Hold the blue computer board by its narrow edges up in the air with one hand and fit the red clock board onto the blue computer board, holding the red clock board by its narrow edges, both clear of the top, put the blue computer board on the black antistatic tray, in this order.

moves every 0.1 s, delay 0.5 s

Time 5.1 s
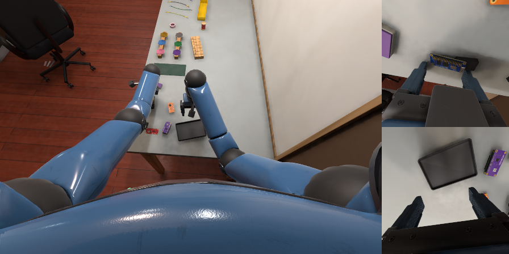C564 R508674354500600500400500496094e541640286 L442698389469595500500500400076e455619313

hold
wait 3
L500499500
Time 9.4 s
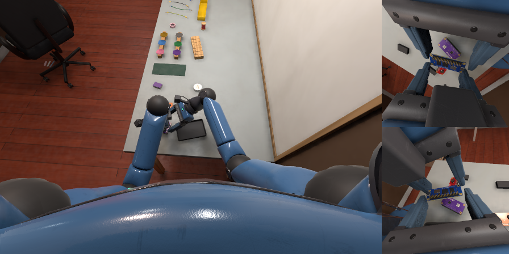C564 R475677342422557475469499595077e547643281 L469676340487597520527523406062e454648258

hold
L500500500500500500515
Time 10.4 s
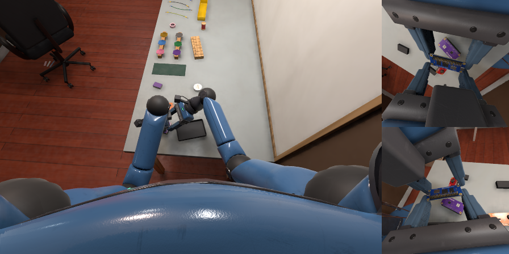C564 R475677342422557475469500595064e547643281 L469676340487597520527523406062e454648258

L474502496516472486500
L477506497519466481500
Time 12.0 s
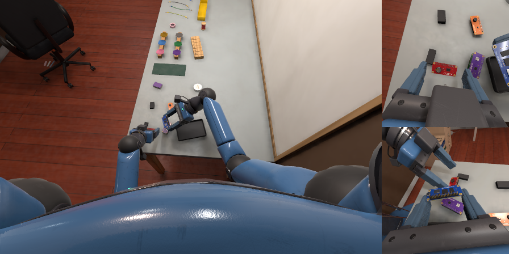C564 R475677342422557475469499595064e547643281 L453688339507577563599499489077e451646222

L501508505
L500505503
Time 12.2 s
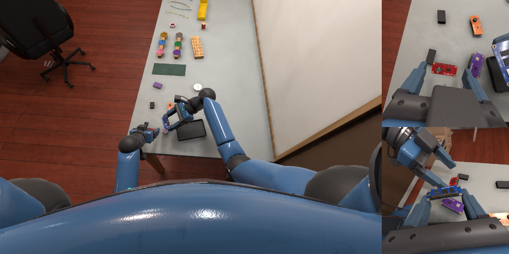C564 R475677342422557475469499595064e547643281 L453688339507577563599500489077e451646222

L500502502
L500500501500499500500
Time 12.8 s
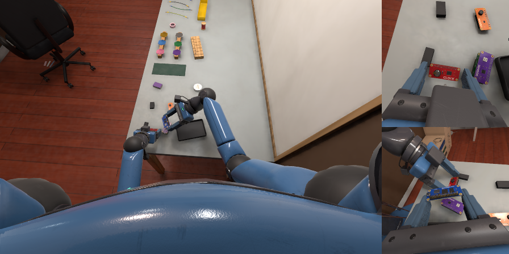C564 R475677342422557475469500595064e547643281 L453697342507577563599500489074e450647225

L500500500
hold
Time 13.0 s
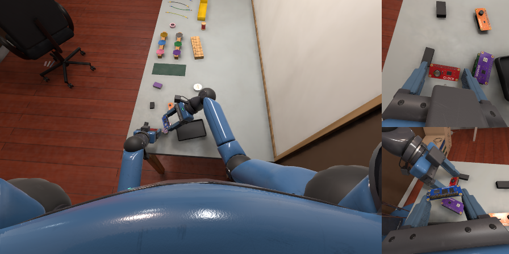C564 R475677342422557475469499595064e547643281 L454697342506577563599500490074e450647225

hold
hold
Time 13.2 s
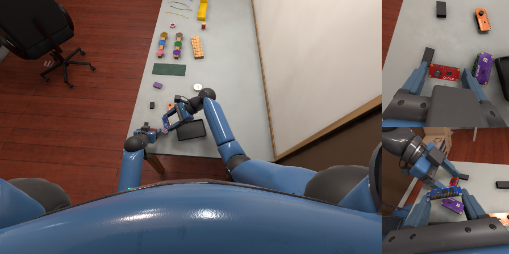C564 R475677342422557475469499595064e547643281 L454697342506577563600500490074e450647225

hold
L499499497
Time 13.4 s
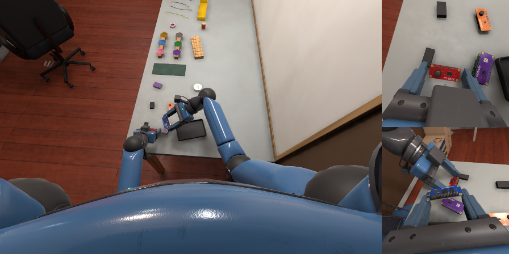C564 R475677342422557475469499595064e547643281 L453697342506577563599500490074e450647225

L499498494
L499499491
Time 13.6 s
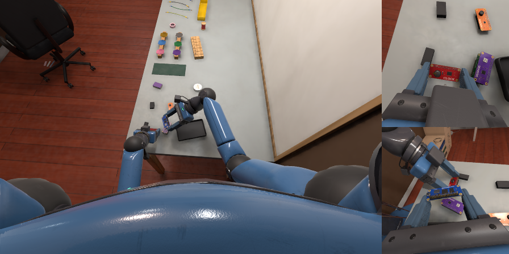C564 R475677342422557475469499595064e547643281 L453697342506577563600500490064e450647225

L499500490
L500500493
L500501496
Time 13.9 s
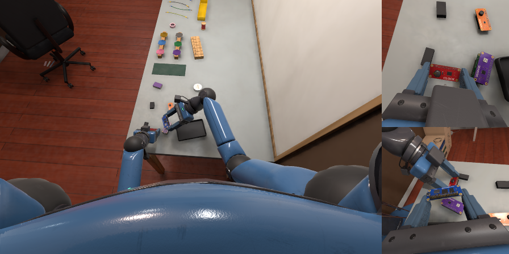C564 R475677342422557475469499595064e547643281 L453697342506577563600500490064e450647225

hold
hold
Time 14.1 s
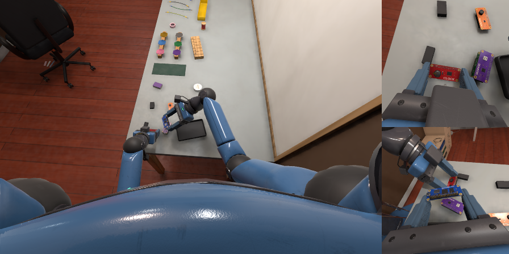C564 R475677342422557475469500595064e547643281 L453697341506577563600500490064e450647224

hold
L500500500500500500510
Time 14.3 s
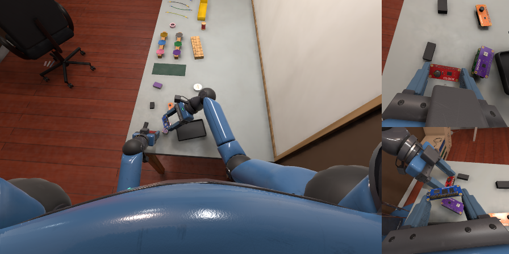C564 R475677342422557475469499595064e547643281 L453697338506577563600500490064e450646222

hold
hold
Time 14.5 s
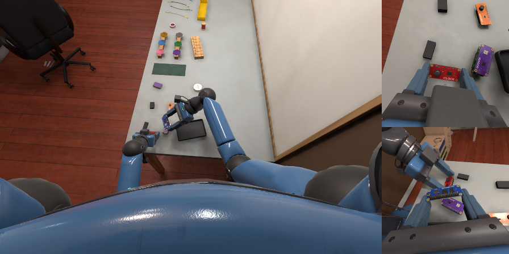C564 R475677342422557475469499595064e547643281 L453697338506577563600500490064e450646221

hold
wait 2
L501500503
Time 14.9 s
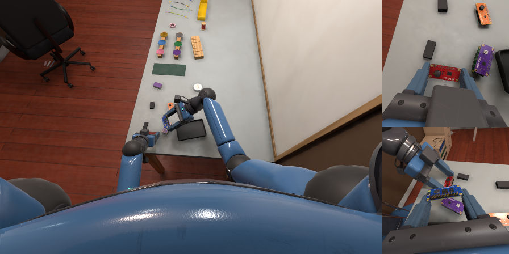C564 R475677342422557475469499595064e547643281 L453697338506577563600500490064e450646221

L501499509
L501499512
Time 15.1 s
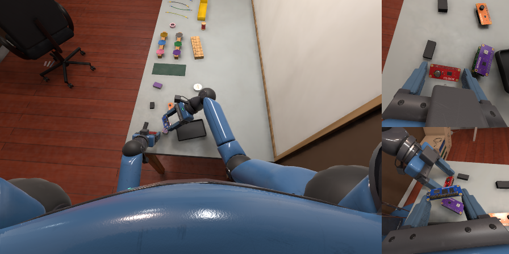C564 R475677342422557475469499595064e547643281 L453697338506577563600500490074e450646221

L501500510
L501500505
L500499502
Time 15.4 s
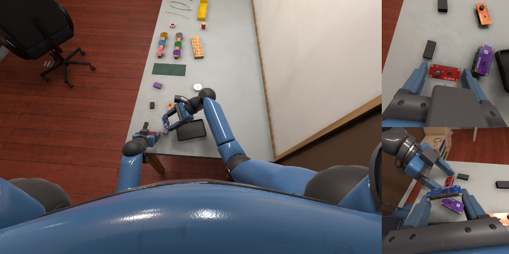C564 R475677342422557475469499595064e547643281 L453697338506577563600500490074e450646221

hold
hold
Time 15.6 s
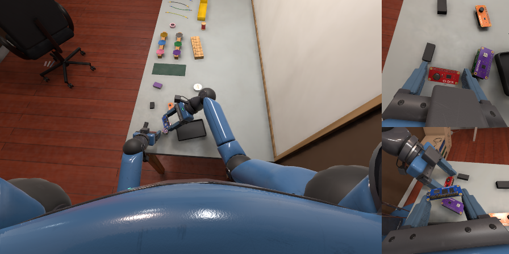C564 R475677342422557475469499595064e547643281 L453697340506577563600500490074e450646223

L500500500
hold
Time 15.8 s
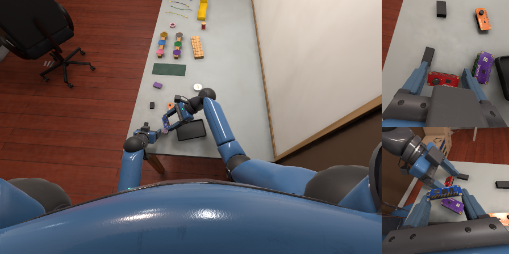C564 R475677342422557475469500595064e547643281 L454697342507577563599500490074e450647224

L500500499
L499499499500500500476
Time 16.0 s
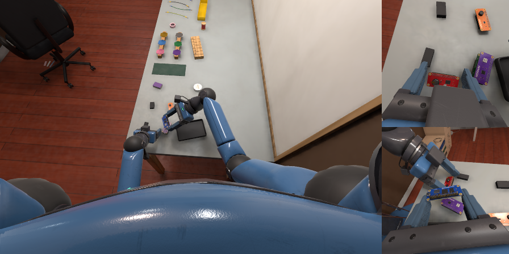C564 R475677342422557475469499595064e547643281 L453697342506577563599500490074e450647225

hold
hold
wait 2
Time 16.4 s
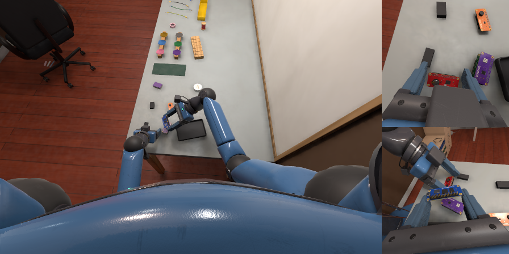C564 R475677342422557475469499595064e547643281 L453697342506577563600500490074e450647225

hold
L501494500500502500500
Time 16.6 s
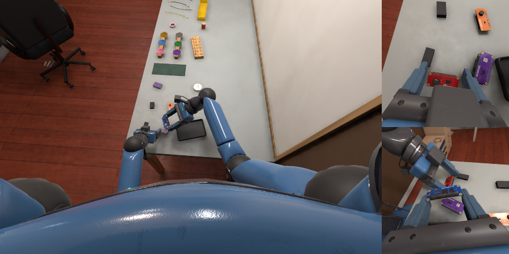C564 R475677342422557475469499595064e547643281 L453697342506577563600500490074e450647225

L502484499499505501500
L503476499497512502500
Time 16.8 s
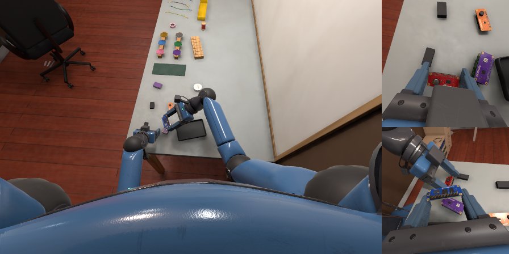C564 R475677342422557475469499595064e547643281 L453697342506577563600500490064e450647225

L504472499495521503500
L506470498495527502500
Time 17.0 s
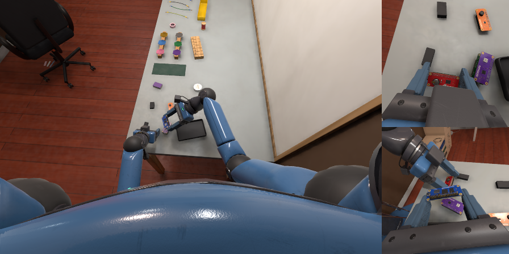C564 R475677342422557475469499595064e547643281 L453697342506577563600500490064e450647225

L508469498495530502500
L510469498496531501500
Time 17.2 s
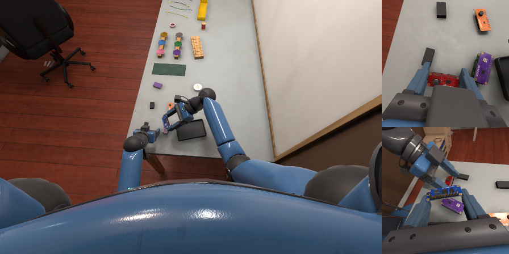C564 R475677342422557475469500595064e547643281 L453696342507577563599500489064e450647225

L513470498498531500500
L516471498499531499500
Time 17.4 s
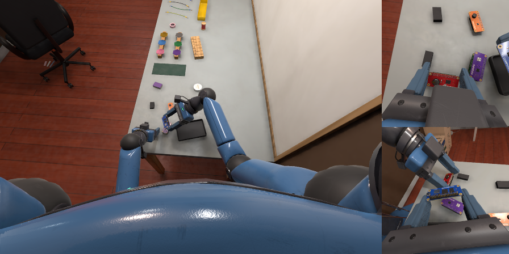C564 R475677342422557475469499595064e547643281 L454691342511579561598501481064e451647226

L520473499500530498500
L526478500501529497500
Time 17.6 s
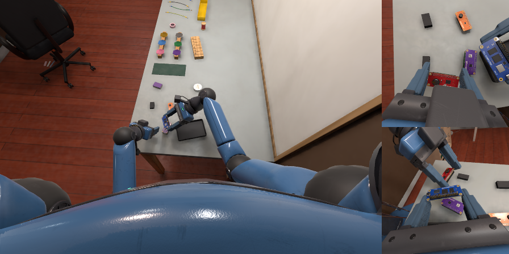C564 R475677342422557475469499595064e547643281 L455684341521581555592502462064e452648231

L532485502502527496500
L531493504502520496500
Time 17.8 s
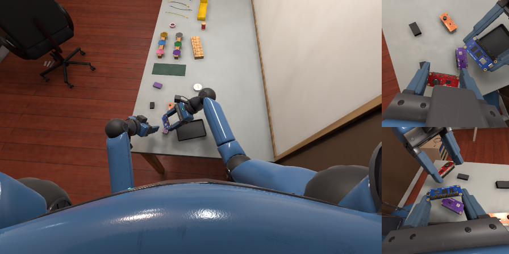C564 R475677342422557475469499595064e547643281 L457677341532583546581502441064e451649238

L526500506501510498500
L518503505
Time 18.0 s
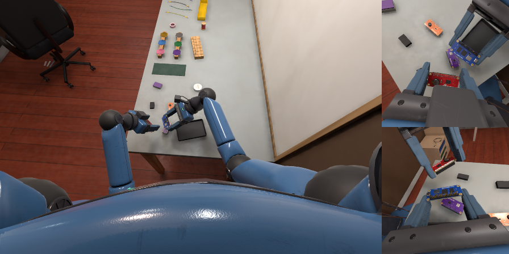C564 R475677342422557475469499595064e547643281 L461671340542583537565501424064e450649245

hold
hold
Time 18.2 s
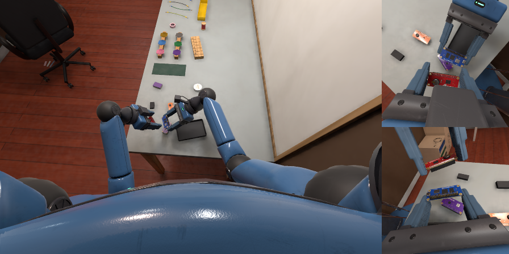C564 R475677342422557475469499595064e547643281 L466666341551582528547501412064e449649252

hold
hold
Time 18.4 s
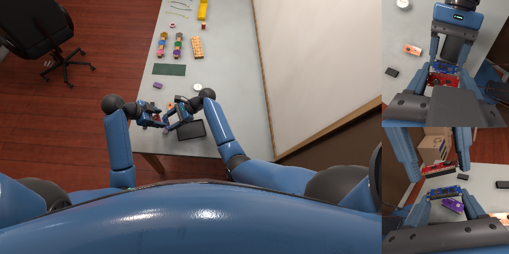C564 R475677342422557475469500595064e547643281 L473664341557580520532501405064e449649256

L501503500
L502506501499500499500
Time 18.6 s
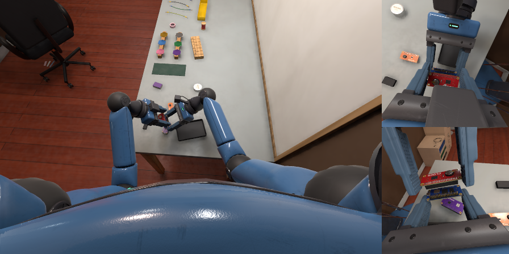C564 R475677342422557475469500595064e547643281 L477665342558580519530501405064e449648258

L502505501
L501503500
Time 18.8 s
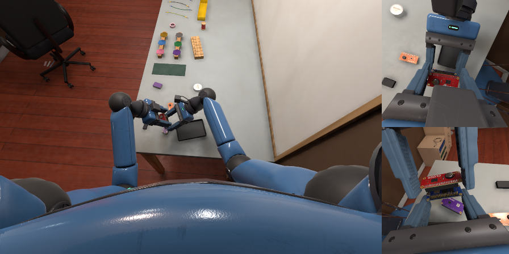C564 R475677342422557475469499595064e547643281 L478665343558580519530501405064e449649258

L501503500
L501504500
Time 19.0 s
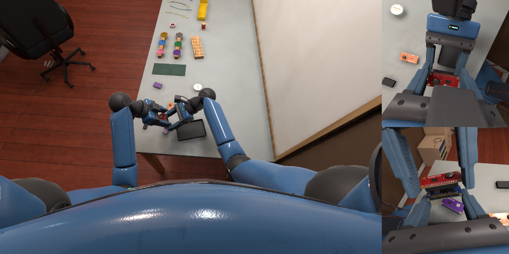C564 R475677342422557475469499595064e547643281 L478665343558579519530501405064e449649258

L501506500
L502508500
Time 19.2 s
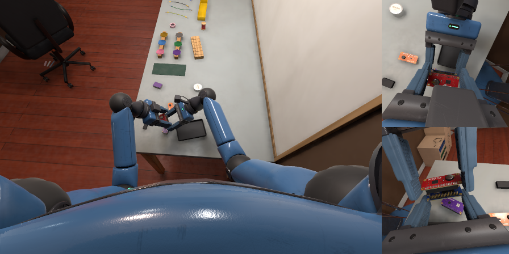C564 R475677342422557475469500595064e547643281 L478666343558579519530501405064e449649258

L502510501
L502512501
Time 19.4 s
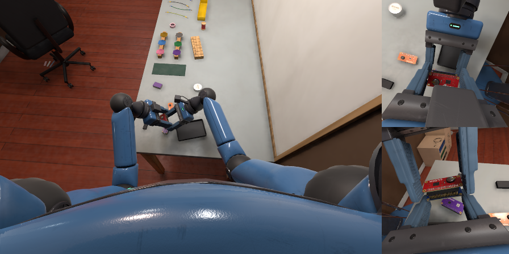C564 R475677342422557475469500595064e547643281 L478667343558579518530500405064e449649257

L503514501
L504516502
